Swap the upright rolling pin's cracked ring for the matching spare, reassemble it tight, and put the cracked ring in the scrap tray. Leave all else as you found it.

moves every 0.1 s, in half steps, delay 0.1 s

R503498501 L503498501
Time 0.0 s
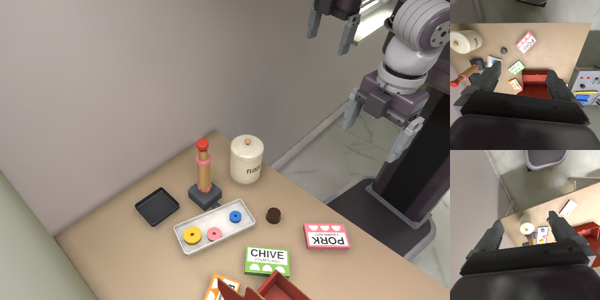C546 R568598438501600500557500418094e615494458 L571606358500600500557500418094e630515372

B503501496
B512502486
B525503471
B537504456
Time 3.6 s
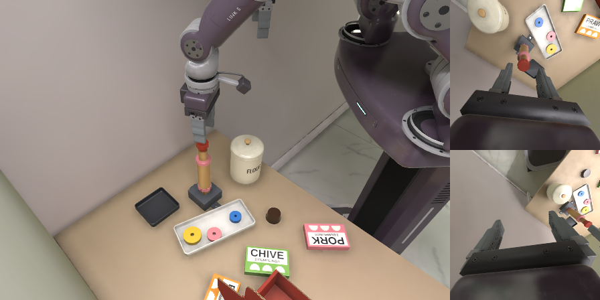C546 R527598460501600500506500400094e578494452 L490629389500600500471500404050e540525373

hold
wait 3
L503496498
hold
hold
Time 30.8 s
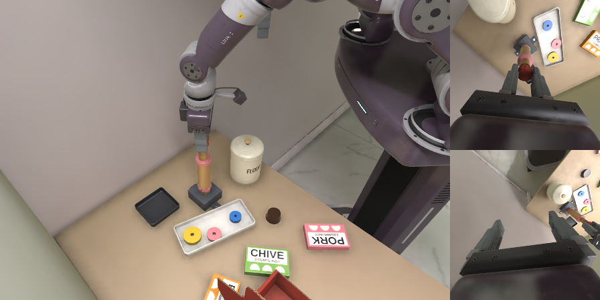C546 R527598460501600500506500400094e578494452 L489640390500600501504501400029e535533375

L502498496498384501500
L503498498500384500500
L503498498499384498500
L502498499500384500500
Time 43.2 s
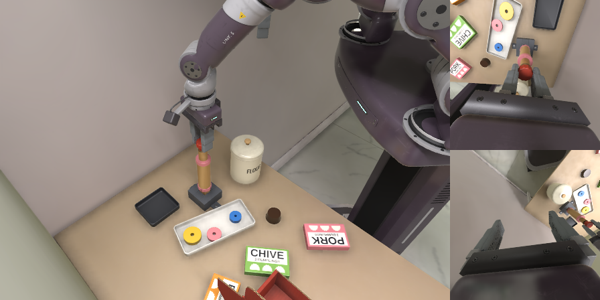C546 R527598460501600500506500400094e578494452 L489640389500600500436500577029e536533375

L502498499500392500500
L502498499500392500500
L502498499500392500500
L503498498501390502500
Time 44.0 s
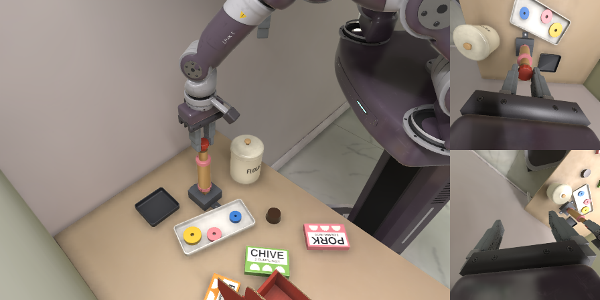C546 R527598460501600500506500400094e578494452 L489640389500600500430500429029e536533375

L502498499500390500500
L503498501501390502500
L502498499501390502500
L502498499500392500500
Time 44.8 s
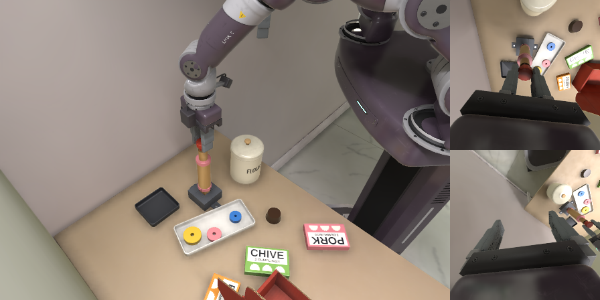C546 R527598460501600500506500400094e578494452 L489640389500600500571500430029e536533375

L502496499500390500500
Re498502501 L502498499501390502500e496494501
L502500499501392502500
L502500499500392500500
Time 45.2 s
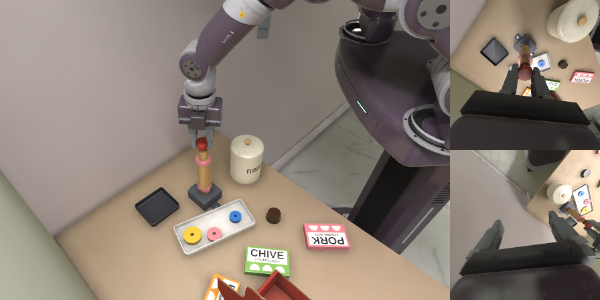C546 R527598460501600500506500400094e578494452 L489640389500600500600500491029e536533375

L502498499500392500500
L502496499501396502500
L502496499501414502500
L503496498500436500500
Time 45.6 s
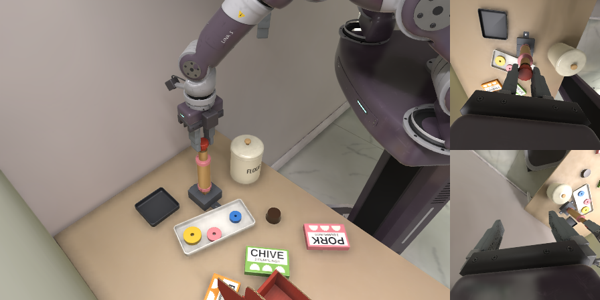C546 R527598460501600500506500400094e578494452 L489640389500600500571500570029e536533375

L503494498500466500500
L502490499500488500500
hold
hold
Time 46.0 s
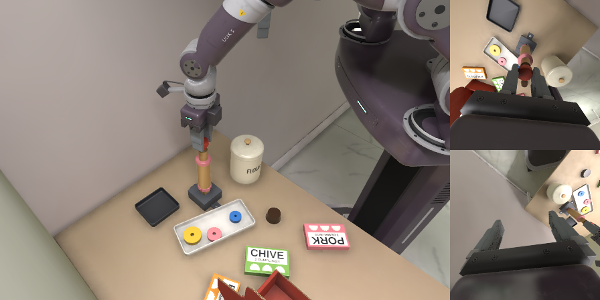C546 R527598460501600500506500400094e578494452 L489639389500600500547500588029e536532375

hold
L504488492500502500500
L508482480500504500500
L517494454500512500500
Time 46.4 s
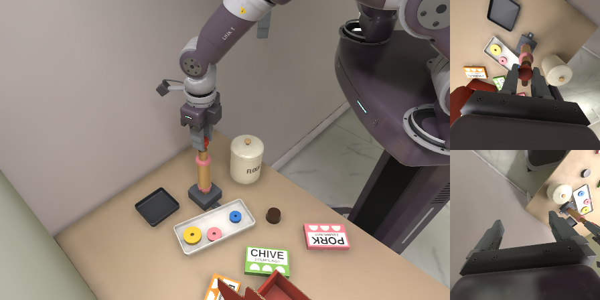C546 R527598460501600500506500400094e578494452 L489637388500600500548500588029e537531374

L525512430500520500500
L531530414500528500500
L532540411500532500500
L527544419500534500500
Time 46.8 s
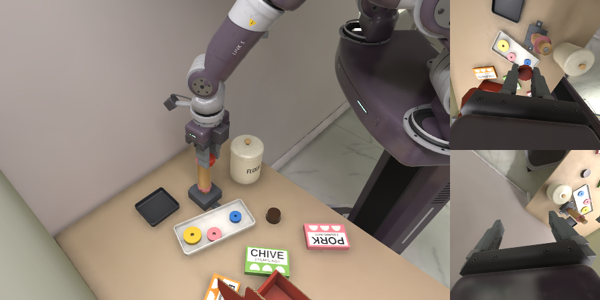C546 R527598460501600500506500400094e578494452 L494641374500600501561500579029e537529367

L526546427497536499500
L522546437498538501500
L521546445498538501500
L519550449500538500500
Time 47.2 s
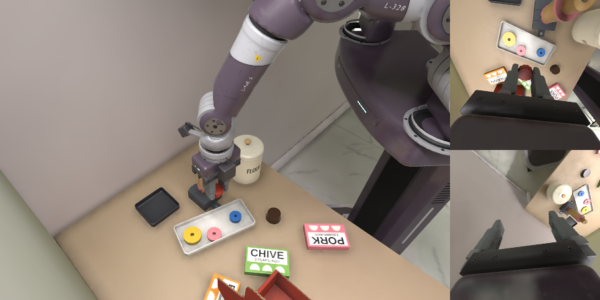C546 R527598460501600500506500400094e578494452 L498651359500600501580500560029e535533358

L516552453500538500500
L516556456500536500500
L516562456498536501500
L515574458498538501500
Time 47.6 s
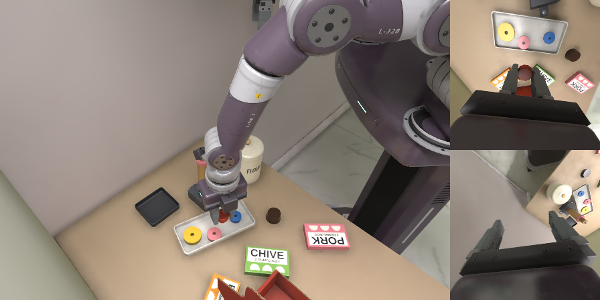C546 R527598460501600500506500400094e578494452 L502663349501600501593499537029e532541351

L513584462498538501500
L511592471499534503500
L509594477501528502500
L505578487500520500500
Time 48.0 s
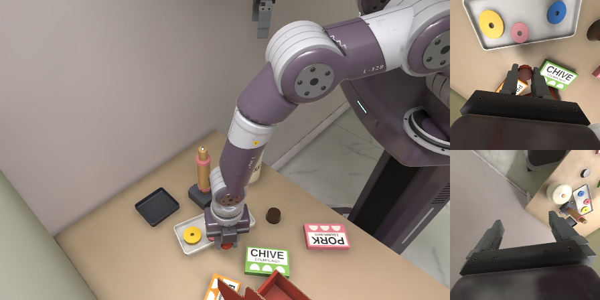C546 R527598460501600500506500400094e578494452 L504681342500600501599500512029e529556345

L502556496498512501500
L500536500499506503500
L501522502
L500510500
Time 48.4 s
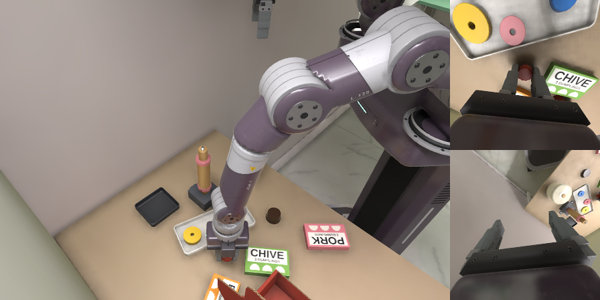C546 R527598460501600500506500400094e578494452 L504693341500600500600500504029e528569344

hold
hold
hold
L501500502500500500516
hold
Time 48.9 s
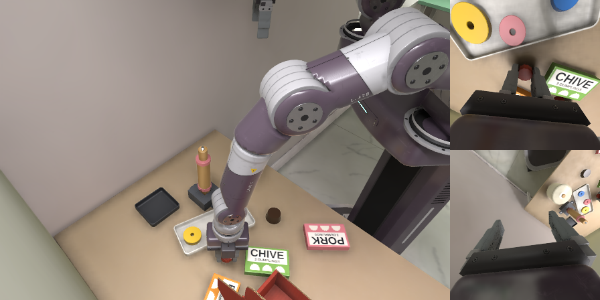C546 R527598460501600500506500400094e578494452 L504693341500600500600500504029e528570344

L502498499
L502496499
hold
hold
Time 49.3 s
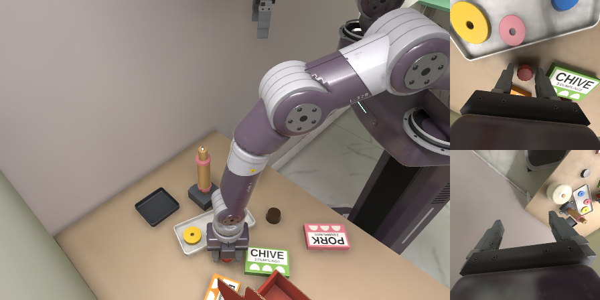C546 R527598460501600500506500400094e578494452 L504693341500600500600500504045e528570344

hold
hold
L503478501
L503458501500502500496
L501436504500514500500
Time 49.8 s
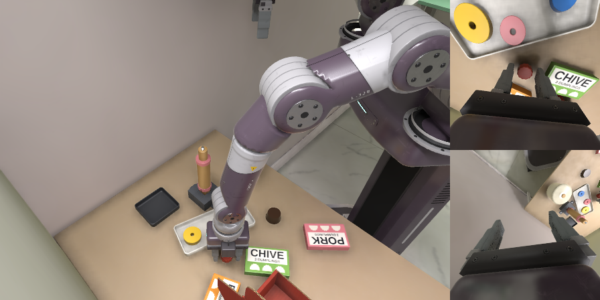C546 R527598460501600500506500400094e578494452 L504692341500600500600500504045e528568344

L500426507500528500500
L498422511500536500500
L496428515499538498500
L496436519499540498500
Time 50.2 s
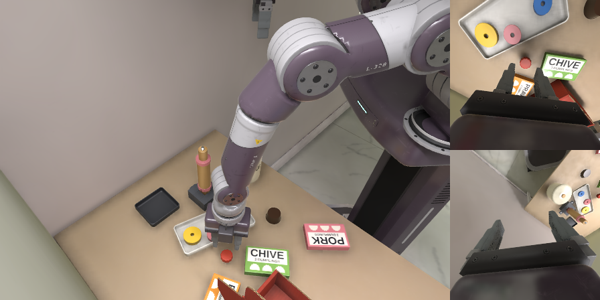C546 R527598460501600500506500400094e578494452 L504676343499600500599501484041e529555345

L496444522502540499500
L494452523502538499500
L491456523500536500500
L494460523500538500500
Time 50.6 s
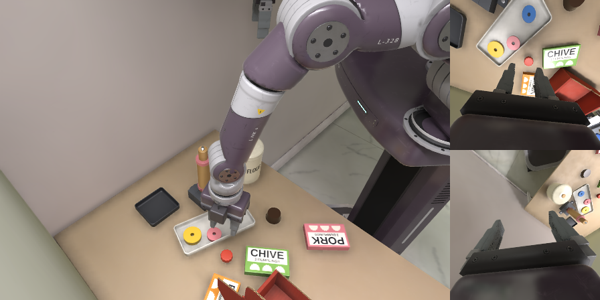C546 R527598460501600500506500400094e578494452 L503666346500600501592501460041e531545348

L494462523500538500500
L495466525500538500500
L493468526500538500500
L493470526500538500500
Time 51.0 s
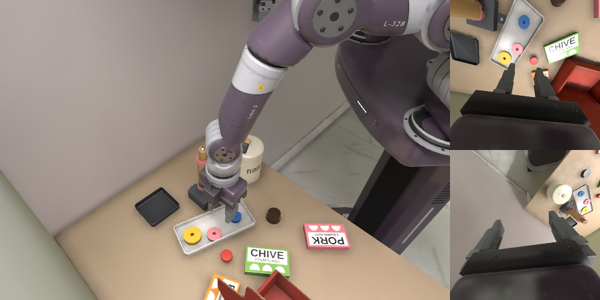C546 R527598460501600500506500400094e578494452 L501657352499600500575501434041e533538352

L492472527500536500500
L492472527500536500500
L492472527500538500500
L493474529500538500500
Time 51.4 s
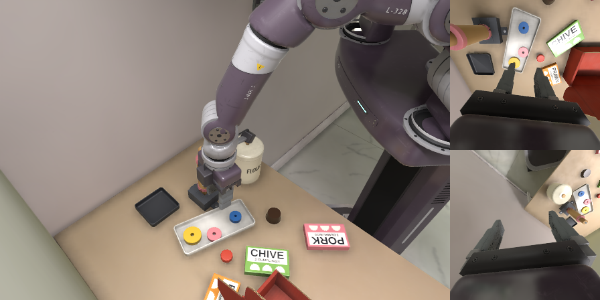C546 R527598460501600500506500400094e578494452 L499652358499600500554500416041e535534356

L491474530501538497500
L490474531500538500500
L489474534500538500500
L491474537500536500500
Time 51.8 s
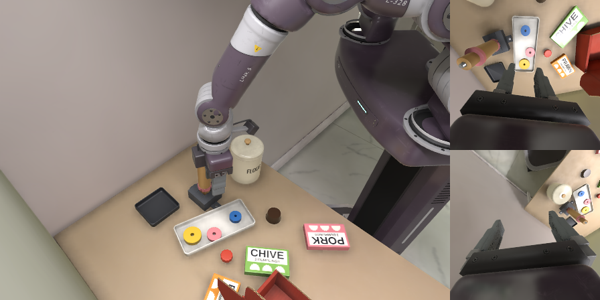C546 R527598460501600500506500400094e578494452 L497646365500600500529500404041e536532360

L491474540500536500500
L487474542500538500500
L485474549500538500500
L484476554502538499500
